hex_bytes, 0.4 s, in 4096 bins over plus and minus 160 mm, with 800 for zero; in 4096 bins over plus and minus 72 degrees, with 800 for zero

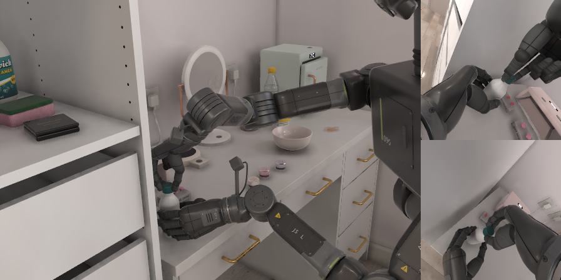R -114 470 906, 0 100 1, -89 0 45, 19, tips 14 30 124, 23 63 125, 7 65 125, -10 43 56, -22 42 50. L -111 537 904, -68 31 67, 70 0 72, 40, tips 15 -19 124, 21 -74 126, 4 -74 125, -12 -71 122, -27 -69 109. Camera 607, -1 37 93, 100 3 0

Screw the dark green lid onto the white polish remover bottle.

8017FF800800800800F4C7EA73385981787382480684A8208008008008008008008007FF7FF800800800BBA800800800800800800800800800800800800800800800
